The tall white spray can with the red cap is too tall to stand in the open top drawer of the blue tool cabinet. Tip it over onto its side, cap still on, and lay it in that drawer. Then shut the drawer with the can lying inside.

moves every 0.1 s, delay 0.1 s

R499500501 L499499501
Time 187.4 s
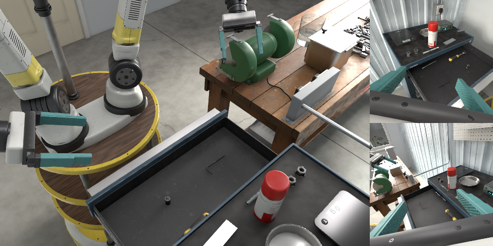C546 R445632364589537527531496405110e372579428 L548652471507555417401514502110e466582504

R506502501
R518506501500501501500
R534512500499505503500
R547518499499510506500
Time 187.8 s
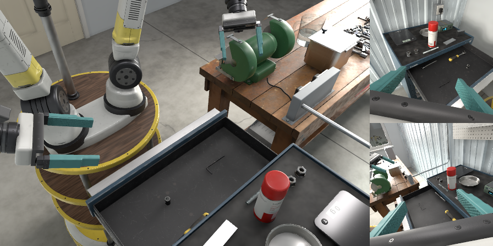C546 R451634364589538526530496405110e372579427 L548652472507555417401514501110e466582504

R555521499499513509500
R557522498499515511500
R557523498500517511500
R557523498500517511500
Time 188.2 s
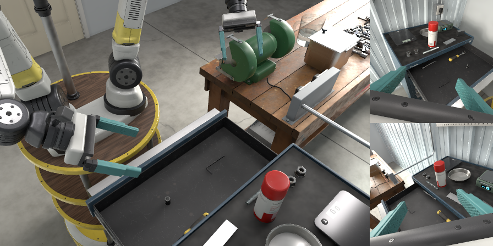C546 R475643363586551509512498401110e374579428 L548652472507555417401514501110e466582504

R557524498500516510500
R557523498501514508500
R557522498501510505500
R558522499500505502500
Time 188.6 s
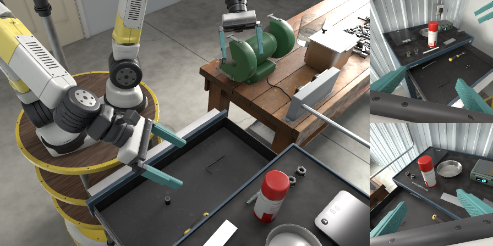C546 R500654362578562493491501400110e381580419 L549652472507555417401514501110e466582504

R558524500
R557525500
R555526499
R553527498
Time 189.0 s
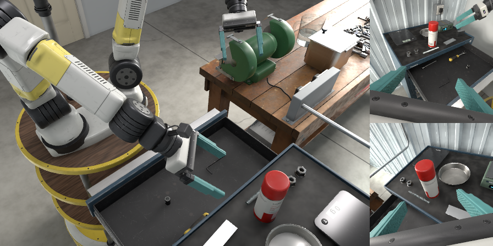C546 R525665361577563491488500401110e397585403 L549652472507555417401514501110e466582504

R544525498
R531520498
R516512498
hold
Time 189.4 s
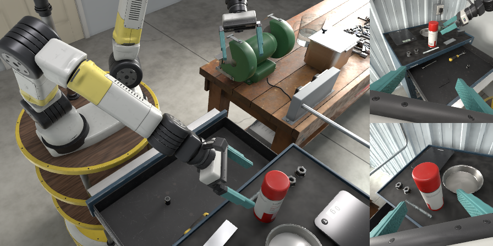C546 R542675360577563491488500401110e415593396 L549652472507555417401514501110e466582504

R499500500 L498499500
hold
R499499500
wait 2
R497498500
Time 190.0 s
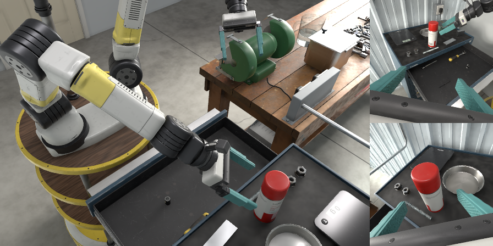C546 R544676360577563491488500401110e417594395 L549652472507555417401514501110e466582504

hold
R498498500
hold
hold
R505505499
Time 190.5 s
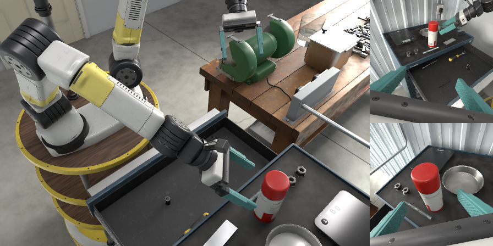C546 R543675360577563491488500401110e416594395 L549652472507555417401514502110e466582504

R513512499
R523520498
R528524497500501500500
R526523498
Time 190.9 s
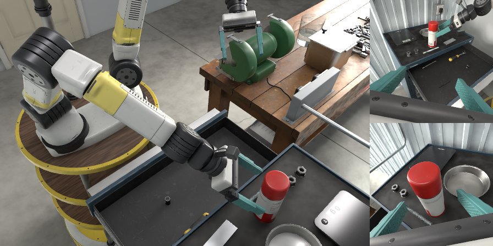C546 R551682359577563491488500401110e422598393 L549652472507555417401514501110e466582504

R520518499500500500460
R514513499500500500460
R510509499500500500460
R505504500
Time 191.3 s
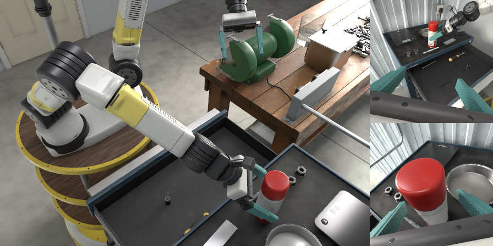C546 R560690358577564491488500401110e433605391 L549652472507555417401514501110e466582504

R501501500500500499460
R499499500499500499460
R498499500499500500460
R498498501500500500460
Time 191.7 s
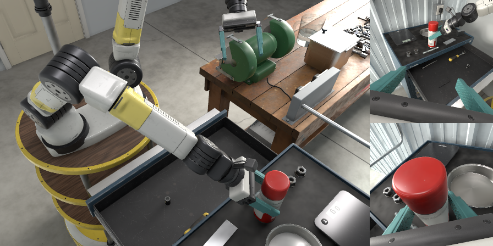C546 R561691358577563490488500401070e434607390 L549652472507555417401514501110e466582504

R498498500500500500490
R498498499500500500490
R499498500500500500490
hold
R498498500
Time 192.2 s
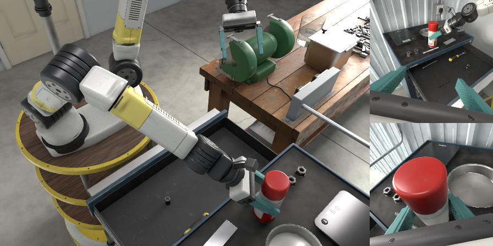C546 R561691358577564491488500401065e435607391 L549652472507555417401514502110e466582504

hold
hold
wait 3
R498498501
hold
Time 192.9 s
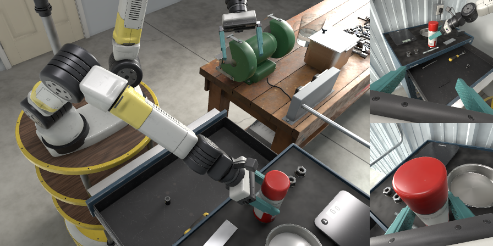C546 R561691358576564491488500401065e435607391 L549652472507555417401514502110e466582504

hold
hold
R496486500
R494474500
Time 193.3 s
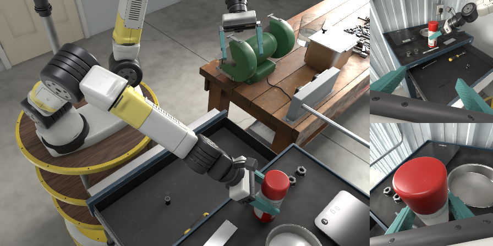C546 R561691359576564491488500401065e435607391 L549652472507555417401514502110e466582504

R492464501
R492459502e490486513
R492463501e491488511
R493473501
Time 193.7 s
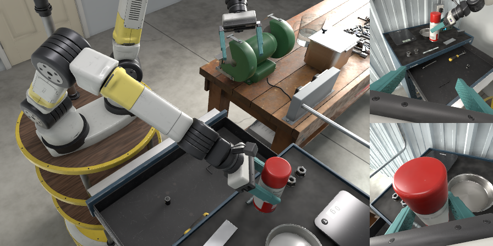C546 R558675359577564491488500401065e430600397 L549652472507555417401514502110e466582504

R496485500
hold
hold
hold
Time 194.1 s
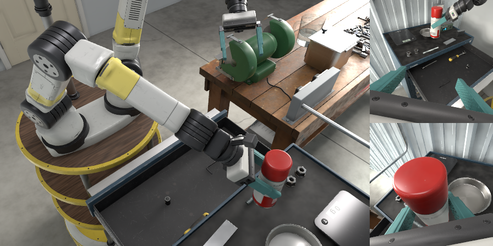C546 R557670359576564491488500401065e429598400 L549652472507555417401514502110e466582504

R498498500
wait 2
Re506500507
Re509499513
Re510499514
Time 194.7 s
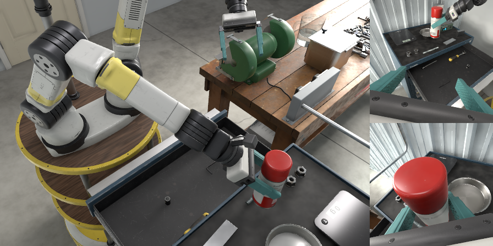C546 R557670359576564491488500401065e429598401 L549652472507555417401514502110e466582504

Re510500514
Re511501515
Re512501516
Re512502516
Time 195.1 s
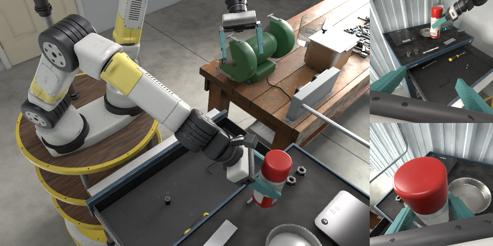C546 R557670359577564491488500401065e433597407 L549652472507555417401514501110e466582504

R495500504499500500500e508500515
R487502512496499500500e496493512
R477505520489494502500
R468507527476486506500
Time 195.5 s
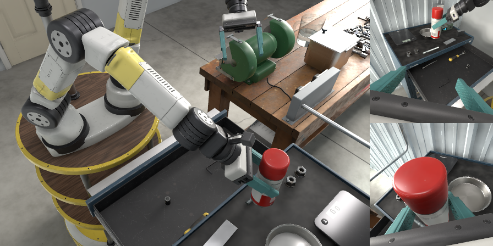C546 R556671360576564490488499401065e434595414 L549652472507555417401514502110e466582504

R465509531465480511500
R466509530460476514500
R468509528460474516500
R469510527461473518500
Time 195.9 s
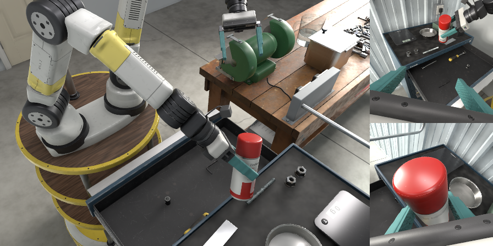C546 R542675373571567479518453414065e423587422 L549652472507555417401514502110e466582504

R469512527462473520500
R470515526463472522500
R471518524464472523500
R473523521466471525500
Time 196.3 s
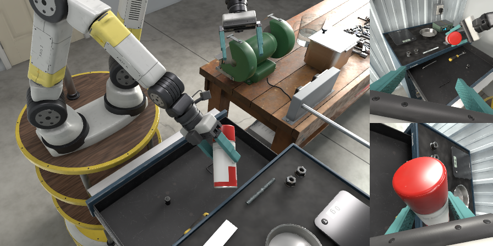C546 R529681385562571467563430467065e420585442 L549652472507555417401514502110e466582504

R476529519468470526500
R480534515470470527500
R484539511472470528500
R488546508476471527500
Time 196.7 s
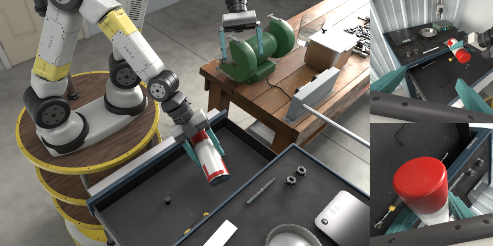C546 R520692393553574459585453524065e425589460 L549652472507555417401514502110e466582504

R492553505482477522500
R496556501490488512500
R498553499496496504500
R499542499
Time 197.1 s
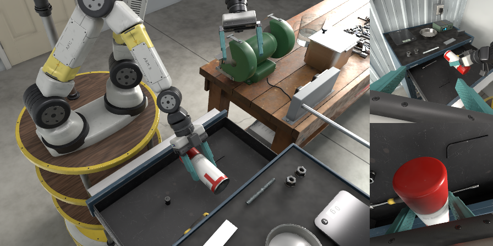C546 R516716396542577452576499565065e440601469 L549652472507555417401514501110e466582504

R499530500
R499520500
R499512499
R499505500
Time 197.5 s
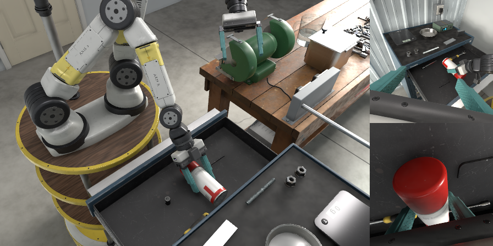C546 R516732395541577452576500565065e451612471 L549652472507555417401514501110e466582504

hold
hold
R499502501500499500530
hold
hold
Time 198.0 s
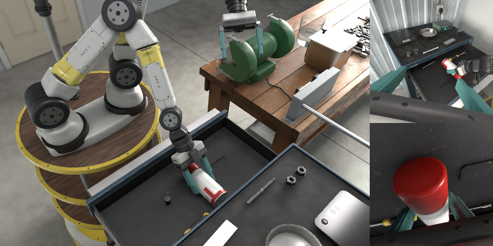C546 R516733395542577452576500565065e452612470 L549652472507555417401514502110e466582504

hold
hold
hold
R497495501
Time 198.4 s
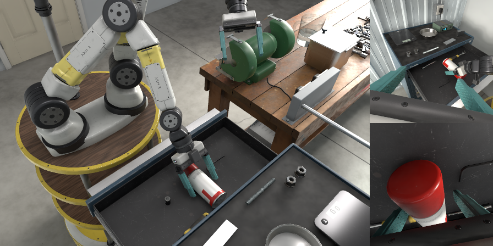C546 R516734395542577452576500566095e452612470 L549652472507555417401514502110e466582504

R495485504
R491473508
R487460513501500501500
R482455519503500503500
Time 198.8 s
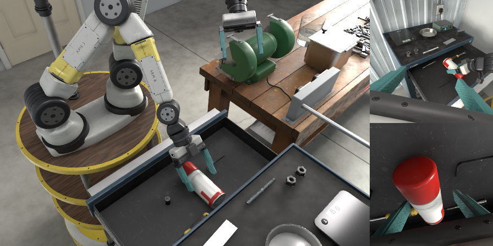C546 R514725398542577452575500566095e447608471 L549652472507555417401514502110e466582504

R475459526506501505500
R468468533509501507500
R462482539510500509500
R459493542510500510500e463481490
